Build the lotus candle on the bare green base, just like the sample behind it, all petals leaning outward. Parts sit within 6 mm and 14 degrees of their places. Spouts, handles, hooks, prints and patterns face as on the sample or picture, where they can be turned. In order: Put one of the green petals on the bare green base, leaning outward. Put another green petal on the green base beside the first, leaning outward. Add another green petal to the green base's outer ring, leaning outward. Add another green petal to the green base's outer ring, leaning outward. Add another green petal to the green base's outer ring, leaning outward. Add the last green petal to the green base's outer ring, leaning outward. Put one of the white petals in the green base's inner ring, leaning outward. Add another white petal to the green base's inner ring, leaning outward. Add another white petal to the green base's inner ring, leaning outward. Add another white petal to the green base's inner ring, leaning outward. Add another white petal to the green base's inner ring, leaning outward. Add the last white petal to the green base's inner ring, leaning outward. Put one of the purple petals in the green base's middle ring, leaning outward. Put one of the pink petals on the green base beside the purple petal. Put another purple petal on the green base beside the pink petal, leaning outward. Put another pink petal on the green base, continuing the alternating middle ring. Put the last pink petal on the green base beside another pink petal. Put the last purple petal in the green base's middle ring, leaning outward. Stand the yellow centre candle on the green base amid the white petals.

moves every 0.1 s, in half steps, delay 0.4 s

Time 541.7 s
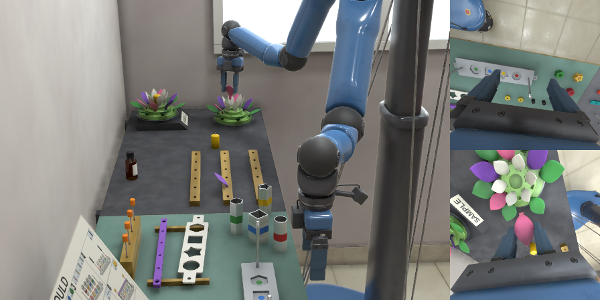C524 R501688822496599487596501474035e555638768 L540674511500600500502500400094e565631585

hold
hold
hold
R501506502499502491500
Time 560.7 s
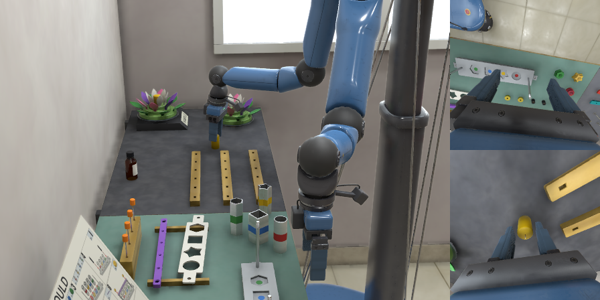C524 R487714771492600502469499405042e567645745 L540674511500600500502500400094e565631585

R500500500500500500497
hold
R500498500500500500497
hold
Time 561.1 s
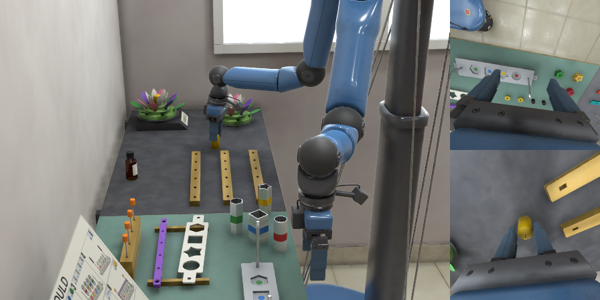C524 R487714771491600502469500405035e567645745 L540674511500600500502500400094e565631585

R500500500500500500497
R500500500
hold
R500498500500500500496
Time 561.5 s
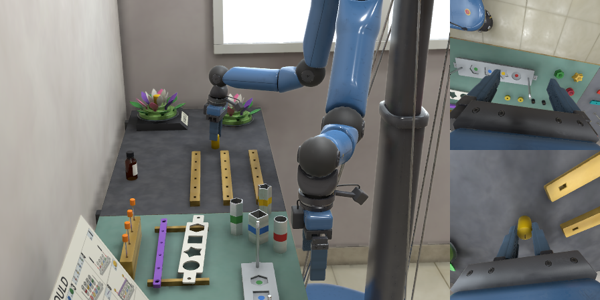C524 R487714771491600502469500405029e567645745 L540674511500600500502500400094e565631585

R500500500500500500508
R500498500
R500486500
R500470500
R500446500
R503426501500502500500
R501408502500508500500
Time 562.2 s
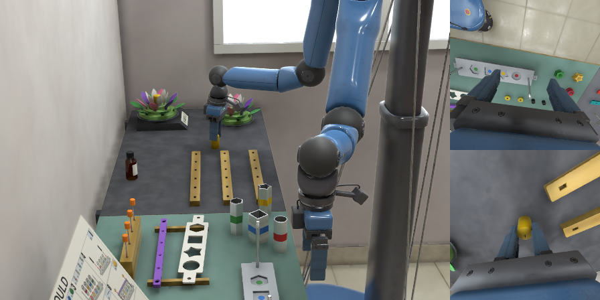C524 R487714771492600502469500405028e567645745 L540674511500600500502500400094e565631585

R502400508499512498500
R506412529499512498500
R514434555500514500500
R519458584500516500500
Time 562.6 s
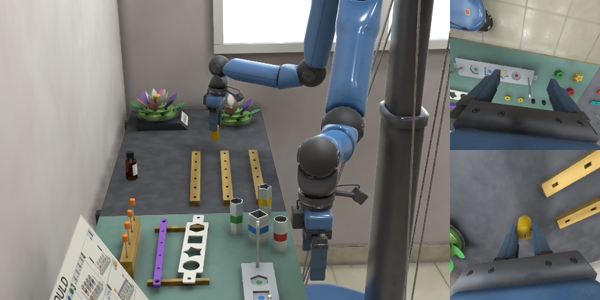C524 R487702771491600503468500405028e568645744 L540674511500600500502500400094e565631585

R526480606500516500500
R529492615502518499500
R530498617502518499500
R530500617502518499500
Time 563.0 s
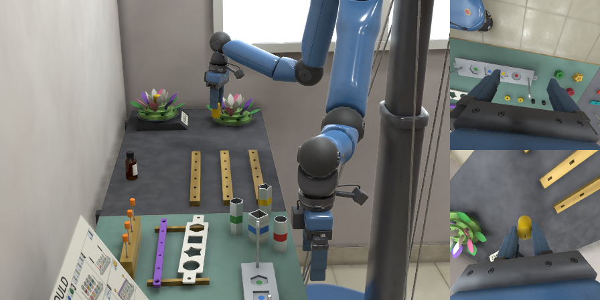C524 R489684777491600503459499409028e566644746 L540674511500600500502500400094e565631585

R529500615502518499500
R529502615502518499500
R531508614502516499500
R526524603501516502500
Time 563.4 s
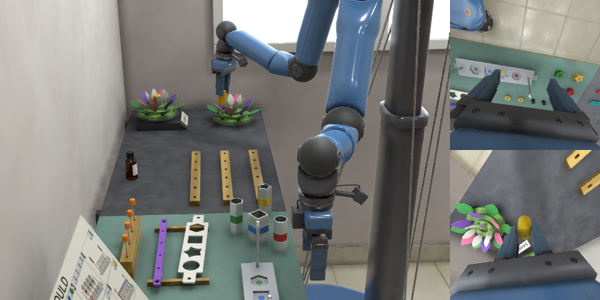C524 R495681802492600504448499415028e561643754 L540674511500600500502500400094e565631585

R520542586501514502500
R513558553502510499500
R507566524
R501556506
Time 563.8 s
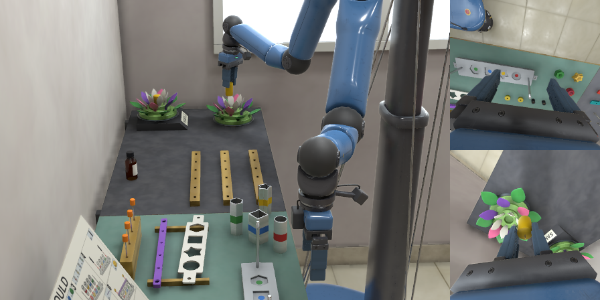C524 R501682827493600505437499423028e557639765 L540674511500600500502500400094e565631585

R500538500
R499518498
hold
hold
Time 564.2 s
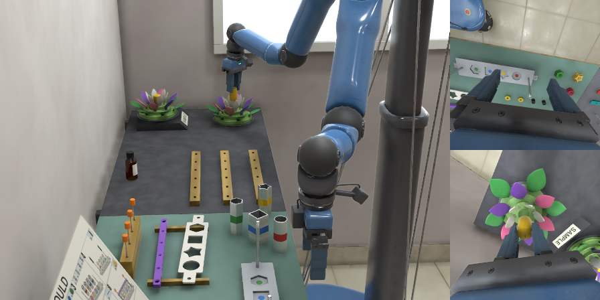C524 R505691839494600505431499427028e556637772 L540674511500600500502500400094e565631585

R502504499
R502508499
R500510500
R500510500
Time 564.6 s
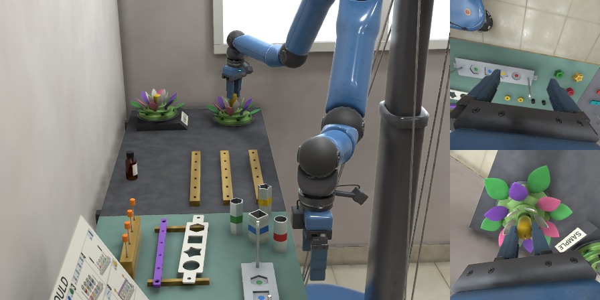C524 R505698840493600506431500427028e556637772 L540674511500600500502500400094e565631585

R500512500
R500514500
R500512500
R500512500
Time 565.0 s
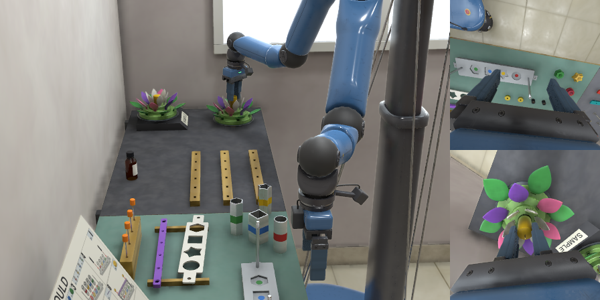C524 R505700840494600506431500427028e556637772 L540674511500600500502500400094e565631585

R500512500
R500512500
hold
hold
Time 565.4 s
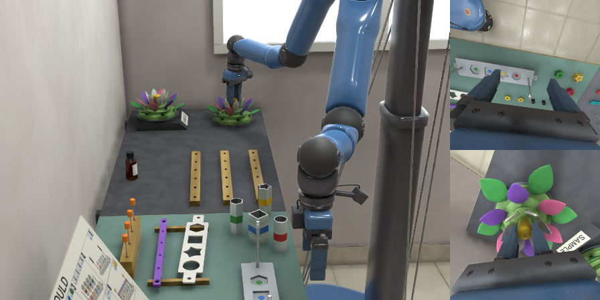C524 R505703840493600506431500427028e556637772 L540674511500600500502500400094e565631585

R500504500500502500500
hold
R500504500500500500500
hold
